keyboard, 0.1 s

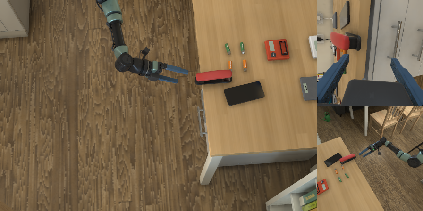R 60 1611 727, 89 44 -4, -45 89 -3, 80. Camera 1818, -2 94 35, 100 2 0

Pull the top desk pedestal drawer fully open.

> f9
